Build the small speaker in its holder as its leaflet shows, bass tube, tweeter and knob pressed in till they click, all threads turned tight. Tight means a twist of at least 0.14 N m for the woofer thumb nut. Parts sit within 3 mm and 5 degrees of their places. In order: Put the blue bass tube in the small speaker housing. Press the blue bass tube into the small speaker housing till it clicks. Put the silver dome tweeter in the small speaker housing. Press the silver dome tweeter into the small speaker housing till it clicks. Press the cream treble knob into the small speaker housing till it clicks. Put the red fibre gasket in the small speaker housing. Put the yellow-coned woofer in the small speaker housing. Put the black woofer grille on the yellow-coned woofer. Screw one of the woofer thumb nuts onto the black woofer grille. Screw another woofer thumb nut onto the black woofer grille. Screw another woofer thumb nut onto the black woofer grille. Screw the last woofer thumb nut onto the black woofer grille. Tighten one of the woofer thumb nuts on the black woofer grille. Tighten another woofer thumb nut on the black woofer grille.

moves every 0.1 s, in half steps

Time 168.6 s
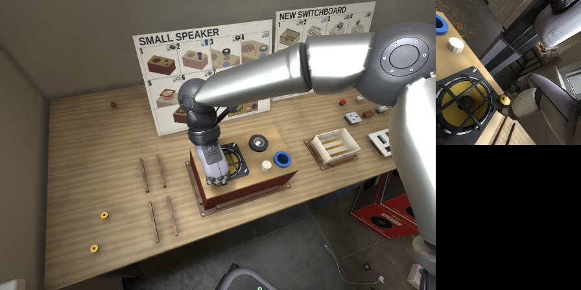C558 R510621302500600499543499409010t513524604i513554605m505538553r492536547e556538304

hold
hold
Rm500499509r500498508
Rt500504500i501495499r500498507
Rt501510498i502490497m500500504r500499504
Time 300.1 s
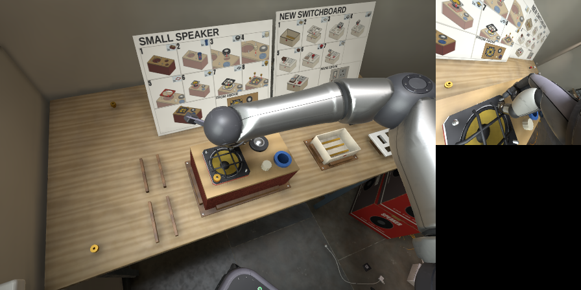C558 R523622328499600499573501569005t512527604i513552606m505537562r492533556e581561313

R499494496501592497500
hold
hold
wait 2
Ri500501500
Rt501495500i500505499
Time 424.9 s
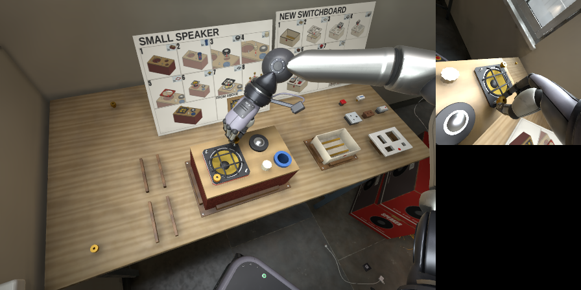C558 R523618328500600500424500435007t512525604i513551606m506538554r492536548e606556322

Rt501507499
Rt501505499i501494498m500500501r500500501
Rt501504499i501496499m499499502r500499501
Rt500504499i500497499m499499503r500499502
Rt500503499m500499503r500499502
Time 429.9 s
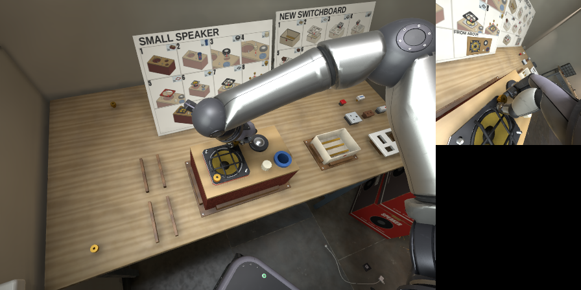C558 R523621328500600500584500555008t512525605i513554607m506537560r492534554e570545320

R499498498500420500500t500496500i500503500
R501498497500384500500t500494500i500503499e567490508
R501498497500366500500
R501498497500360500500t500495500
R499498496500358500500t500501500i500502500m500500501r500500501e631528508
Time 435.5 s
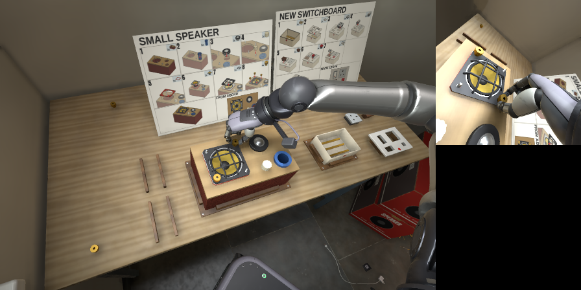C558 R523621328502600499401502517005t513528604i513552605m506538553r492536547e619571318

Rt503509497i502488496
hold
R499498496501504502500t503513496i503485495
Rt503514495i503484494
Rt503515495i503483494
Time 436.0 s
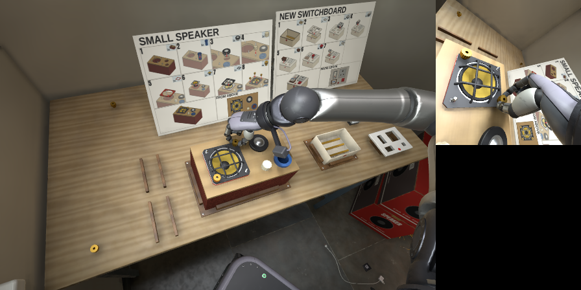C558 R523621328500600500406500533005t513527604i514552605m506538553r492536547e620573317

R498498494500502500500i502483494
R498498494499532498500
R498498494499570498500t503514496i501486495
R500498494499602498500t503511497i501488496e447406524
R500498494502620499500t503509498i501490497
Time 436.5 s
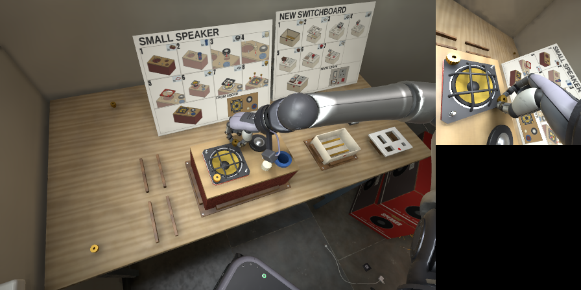C558 R523621328501600499420502560005t513527604i513552605m506538553r492536547e616565319

R498498494503628501500t502506498i500492497e382388526
R496498495503630501500t501503499i501493498
R496498495503602503500t500502499i501495498m500500501r500499501
Rt500505499i501492498m500499502r500499502
R498498494503526501500t501510497i502488496
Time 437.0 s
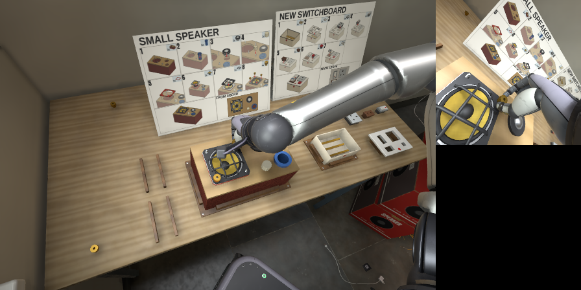C558 R523621328500600499484501599006t513526604i513552605m506538554r492536548e595547322

Rt502515495i503483494r499500500
Rt503515495m500501499r500501499
Ri503482493
R499498496501512497500
R499498496499550498500r500500499
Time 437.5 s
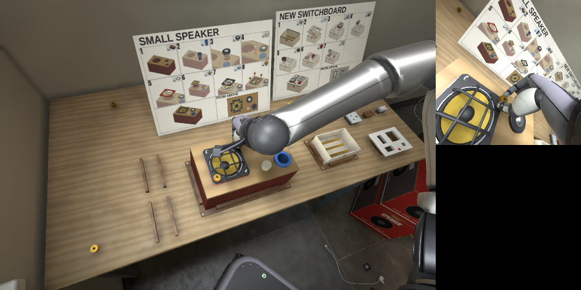C558 R523621328500600500489500599005t513527604i513552605m506538553r492536548e593547322

R499498496499588498500i503483494
R499498496500616500500e402486493
R498498494502626499500
R498498494502630499500t501514495i502484494m500500499e414508493
R498498494500618500500t501512496i502485495
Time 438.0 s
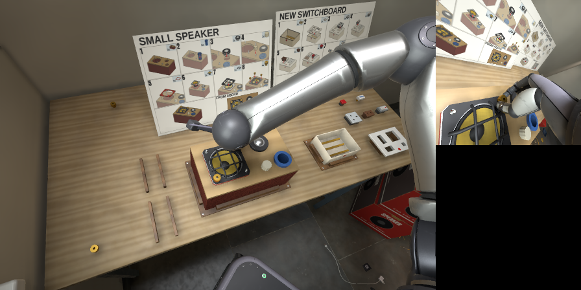C558 R523621328500600500559500581005t514527604i513552605m506538553r491536547e575544321

R498498494500582500500i502486495
Rt501511497i502487496
Rt501509498i502488496
Rt501508498
Rt500507498i501490497
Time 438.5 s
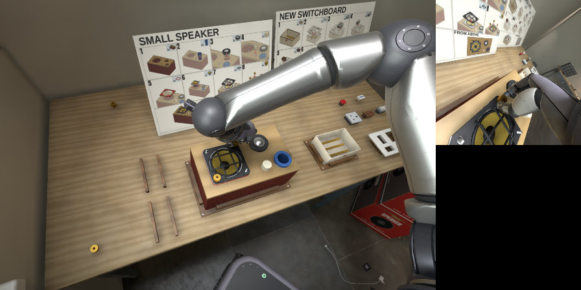C558 R523621328500600500584500554006t514527604i513552605m506538552r491536547e570545321

R499498496t500505499i501492498
R499498496500466500500t500502499i501496499
R499498498500422500500t500499500i500500499e538494505
R501498497500384500500t500498500i500501500
R501498497500366500500t500497500i500502500e589500510
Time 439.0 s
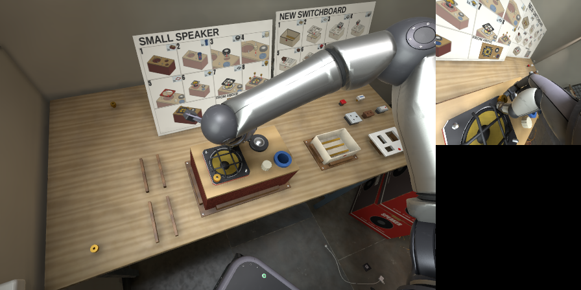C558 R523621328500600499562501578008t514526604i513554605m506538552r491536547e575544321

R501498497500360500500t500497500i500503500
R499498496502358499500
R499498496502358499500t500498500i500501500m500499504r500499504e643552501
R498498494502358499500t499499500m500498506
R499498496501360502500m499499506r500499504
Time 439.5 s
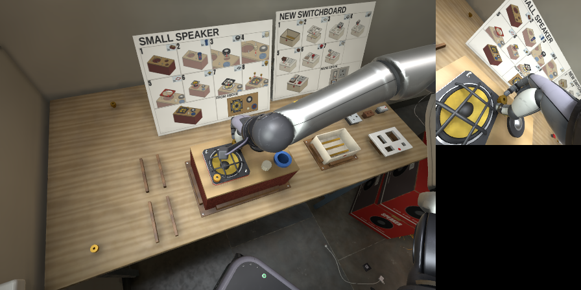C558 R523621328501600499468501595011t514523604i513557606m506537556r492535550e600550322

R499498496501366502500m499500503r500499504
R497498497501370502500m500500502r500499504
R497500497503374501500m500500502
R496500499503374503500r500500502
R497500499501376504500m500500502r500500501
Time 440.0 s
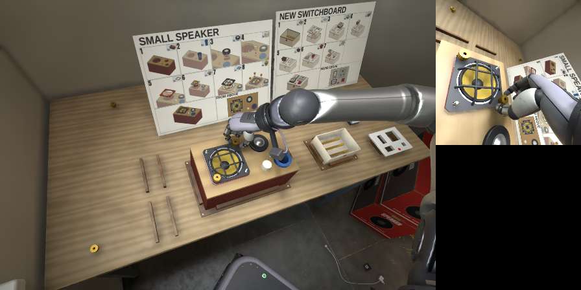C558 R523622328502600499405502532012t513522604i513557606m505536560r492534555e619571318

R498498501501376502500m500500502
R498496501501374502500e447428524
R496496501501372502500
R493494498499368504500
R492494496498364505500
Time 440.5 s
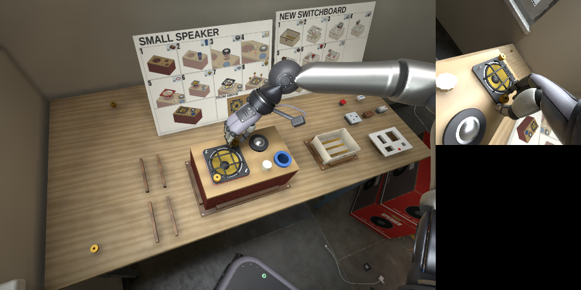C558 R524622329503600501416503446012t513522604i513557606m505536562r492534555e609559321

R492494495495358504500
R493496492497356503500
R493496492497356503500
R495498493498358501500
R498498494498386501500
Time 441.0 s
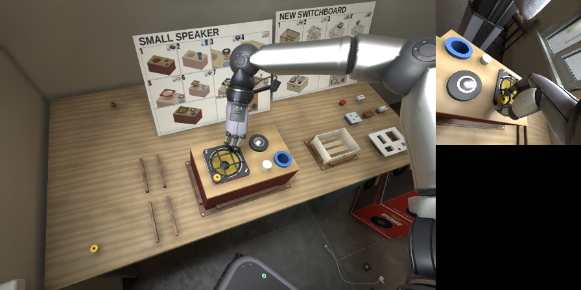C558 R523621328500600501500501400011t513522604i513557606m505536562r492534555e583552324

R499498496497428499500
hold
hold
hold
hold
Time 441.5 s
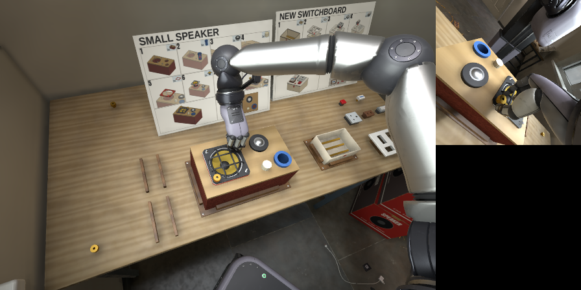C558 R523621328500600499531499405011t513522604i513556606m505536562r492534555e576552324

Rt500504500i500495500
Ri500495499
Rt500509498i501490497m500501498r500500498
Rt500502499i500497499m500501500r500500501
Rt501506498i501493498m500500499r500500499
Rt501511497i502488497m500500497r500500498
R501498497500510500500t501514496i502486495m500500497
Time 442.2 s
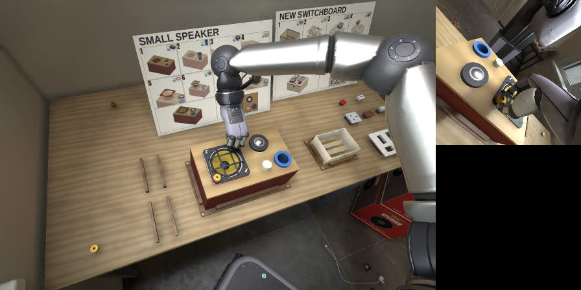C558 R523621328500600500531500405006t513526604i513551605m505537560r492534554e576552324

R501498497503550501500m500500497r500500498
R502500499503592501500t502515496i502486495m500500497r500500498
R502498499500624500500t503516495i503485495r500500498e608510503
R502498499498638501500m500500497r500500498
R504498499498642501500t504515495r500500498
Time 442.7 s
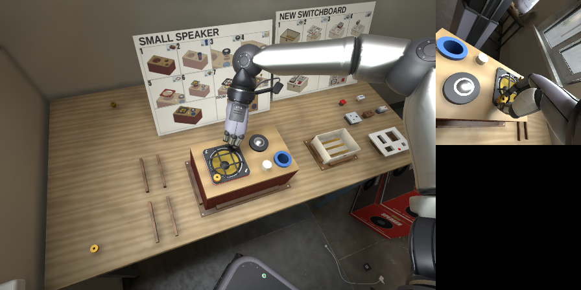C558 R523621328500600501472501404004t510527604i514551605m506537556r492534551e590553324

R504500499500642500500t505511497i501488496m500500498r500501498
R503500497498638501500t506507498i500491497m500501498r500501498e621546475
R502500495499632503500t506503499i500494498
R502500493499624504500t505502499i500495498m500500501r500501499
R497498492499620504500t502501500i500493498r500500501
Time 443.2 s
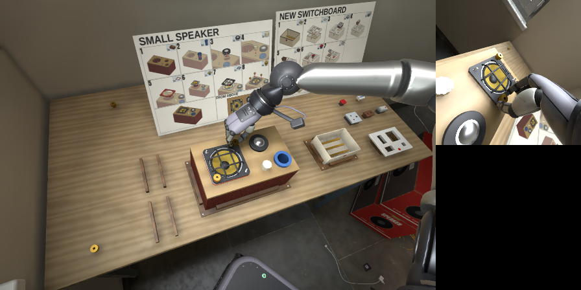C558 R524622328502600501405502467006t514528604i513554606m506538553r492535548e614562320

R495498493499620504500t500504499i501487496m500500502e548582480
R495498498501624504500t500510497i503482494
R496498501501626504500t501513496i503481493m500500499r500501499
R499496503503626503500
R501496502503626503500r500501498
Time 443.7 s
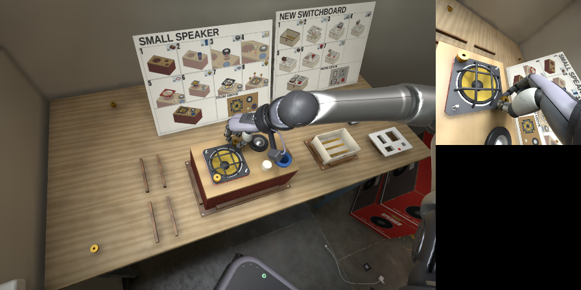C558 R523622327501600499413502550004t515529604i513552605m506537554r492536548e618567318

R503496501503630501500t500512496i503483494
R503498501503636501500t499511496i503484494m500501499
R501498497504642501500t498510497i503485495e347406513
R501498497504644501500t497509497i502486495
R501498496504644499500t497509497i501487496
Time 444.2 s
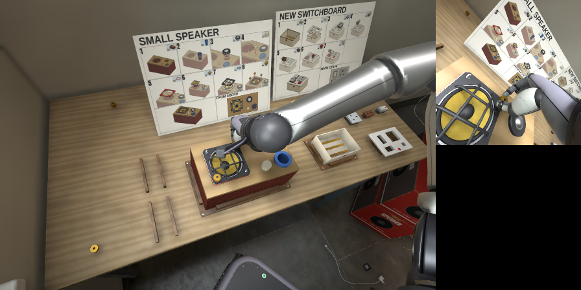C558 R523622328500600499491501600005t516527604i514551605m506538553r492536547e593546322

R502498495502644499500t497508497i501489496
R502498493501644497500i501490497e391500493
R503496490501640497500t498507498i501491497
R501496491501606497500t499510497i502489496
R500496489501562497500t499512496i502487495
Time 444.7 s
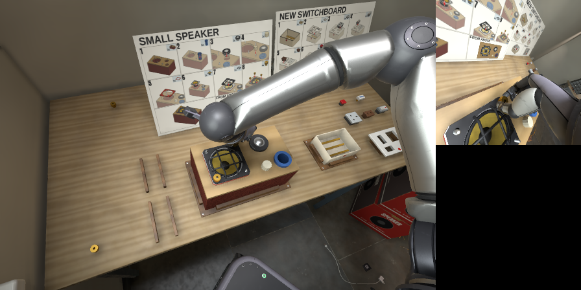C558 R523622329500600500577501564006t514526604i513551605m506538553r492536547e572544321

hold
Rt499513496i502485494
Rt499514496i503483494
hold
R501496496500500500500
hold
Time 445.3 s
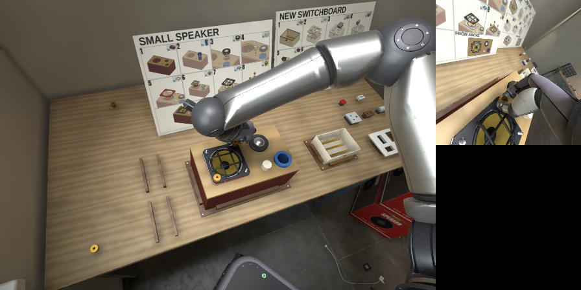C558 R523621329500600500584500555005t515528604i513552605m506538553r492536547e570545320

hold
hold
R501498496500500500500
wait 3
R502498493499454498500t499511496i502486495
R501498491499410498500t500504499i501495499e544490505
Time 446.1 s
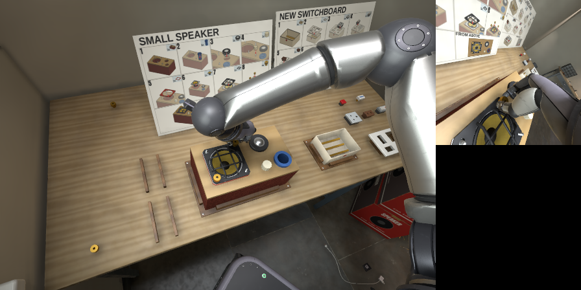C558 R523622329500600500581500558005t514527604i513551605m506538553r492536547e570544320

R503498490500374500500t500499500i500501500e573490507
R504498492500362500500t500498500i500502500e597500509
R502498493500358500500t499497500i500503500
R501498496500356500500t499497500i500503500
R499496496500356500500e651556500
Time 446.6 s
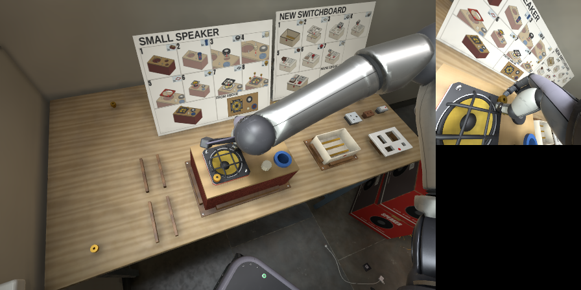C558 R523622328500600499502501600010t515524604i513555606m506538553r492536547e589545322

R498498494500356500500
R498498494503362501500t499499500m500499504r500499503
R498500494503368501500r500499504
R496498495503372503500t498500500i499501500m500500505r500498505
R495498498501374502500t499500500m500500505r500499504
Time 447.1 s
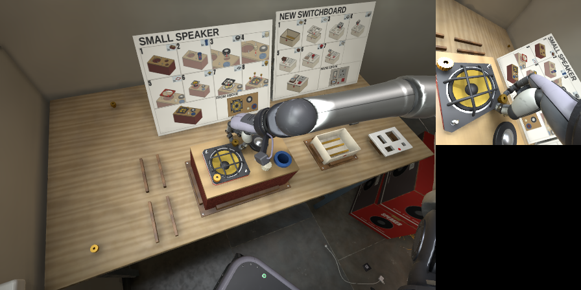C558 R524621328501600499419502559012t514522604i513557606m506537557r492535551e617565319

R495500498501374502500m500500502r500499503
R496500499501374502500m500500502r500500502
R496498501501374504500m499500502r500500502e468444518
R497496503501376504500
R496496499499376504500
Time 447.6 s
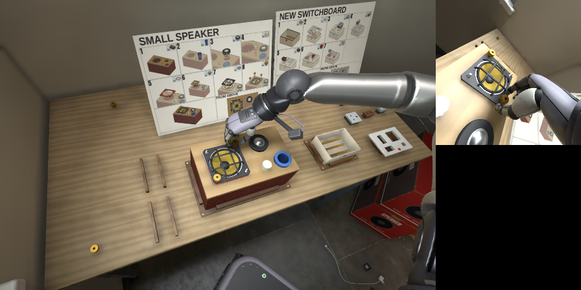C558 R524622328502600500403502474012t513522604i513557606m505537561r492534555e615564319

R493494498499372504500m500500501
R492494495498364505500
R493494494497360503500
R493496492497356503500m500500501
R495498493498356501500
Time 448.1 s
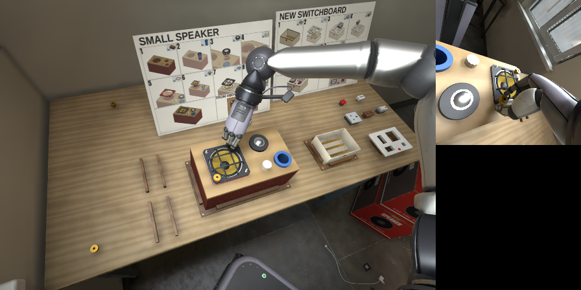C558 R523622328501600501464501407012t513522604i512557606m505537562r492534555e593553324

R495498493498360501500
R498498494498394501500
R499498496498438501500
Ri500501500
hold
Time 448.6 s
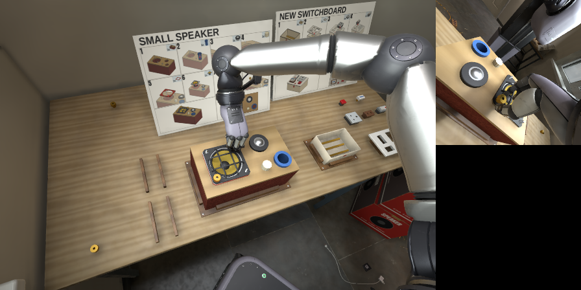C558 R523621328499600499530500405012t513522604i513556606m505537562r492534555e576552324

R501498497
Ri500501500
Rt499503500i500498500
Rt500505499i501495499
Rt500510497i501489497m500500497r500500498
Rt501516495i502484495
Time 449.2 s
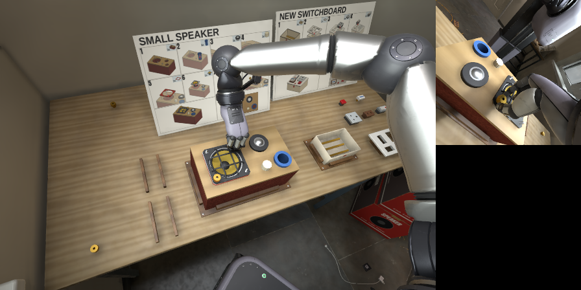C558 R523621328499600500531500405007t513525604i513552605m505537562r492534555e576552324

Rt501513496i501488496r500500498
Ri502488496m500500497r500500498
R501498497500516500500t502513496i502488496r500500498
R501498497502556499500t502514496i502487496m500500497r500500498
R502498499502598499500r500500498
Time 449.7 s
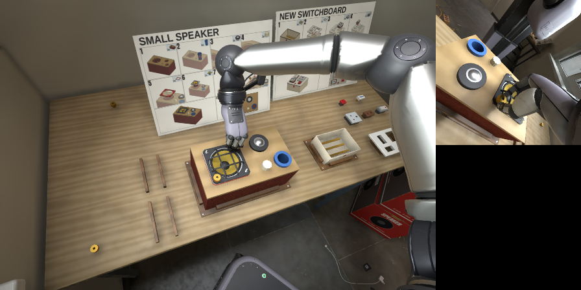C558 R522622328500600501514501401005t512527604i513551605m505537557r492534551e578552324

R502498499500628500500t503515495m500500498r500500498
R504498499498638501500i502486495m500500498r500500498e624516495
R503498497498642501500m500500498r500501498
R503500497498642501500t504514496m500500498r500501498
R503500497499636503500e623550474
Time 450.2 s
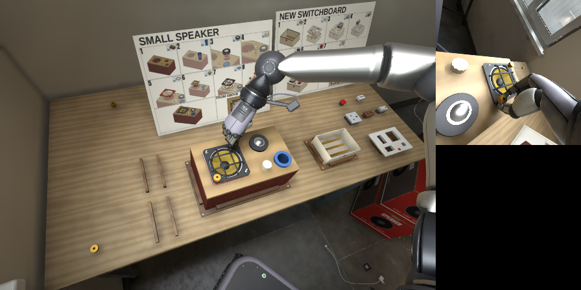C558 R523622329502600501427502432004t511528604i513552605m505537554r492535548e601554323

R502500495499630503500t504511497i502486495m500501498r500501499
R499500492499622503500t504509497i502488495e590588473
R497500491499618503500t504506498i502489496e567598473
R497498492501618504500t504505499i502490497e544584482
R498496494501620504500t504511497i502485495m500500501
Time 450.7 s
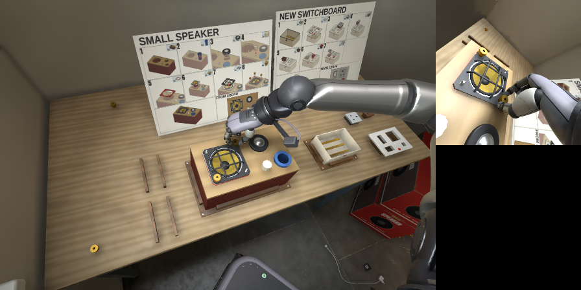C558 R523622328502600500401502511006t512527604i513553605m505538552r492536547e619569318

R497496497503624503500t503514495i502483494
R497496499503626503500i503483494
R499496498503626501500
R499496498503630501500
R499498498503636501500
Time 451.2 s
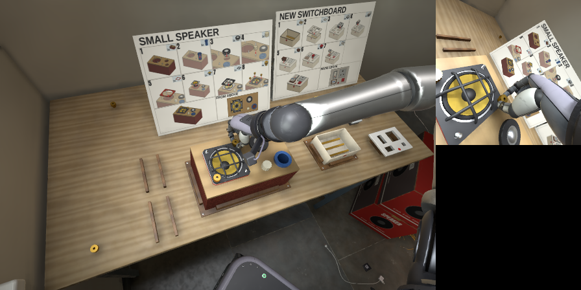C558 R523622328501600498446502584005t513528604i513552605m505538553r492536547e610557321

R499498496504640501500
R499498496504642501500
R498496494504642501500e360464496
R498496494503642501500
R498498494502642499500
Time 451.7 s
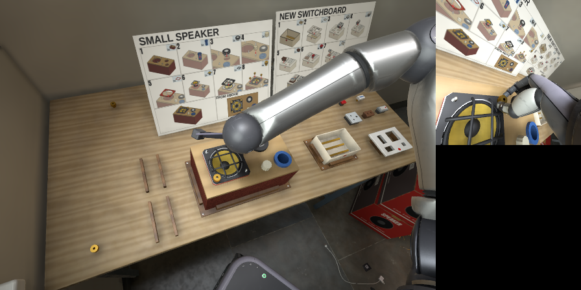C558 R523622328500600499543501590005t513527604i513551605m505538553r492536547e581543321

R498498494502638499500e414512493
R497498492502602499500
R498496494500558500500
hold
hold
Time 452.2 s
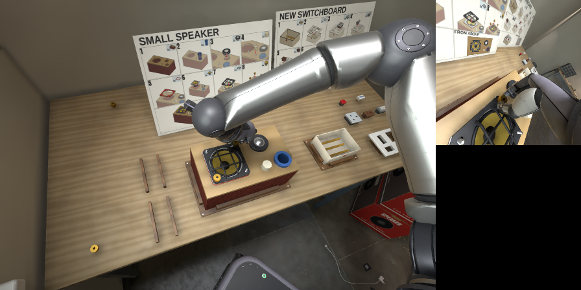C558 R523622328500600500584500554005t513527604i513552605m505538553r492536547e570545320

hold
hold
R499498496500454500500t501508498i501491497
R499498496500408500500t500501500i500499500e546488504
R499498496501374502500t500499500i500501500
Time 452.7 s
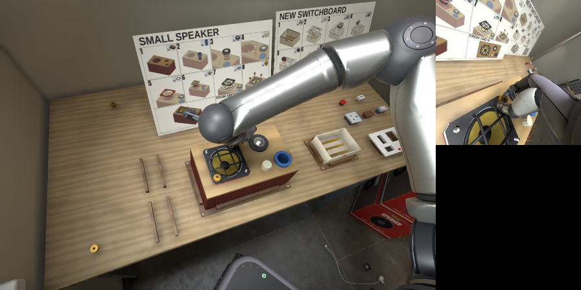C558 R523622328501600499566500575007t514527604i513553605m505538553r492536547e572544321

R501498497501360502500t499497500i500502500
R501498497500356500500e619514510
R501498496500356500500
R501498496500358500500
R499498496501358502500m500500501r500500501
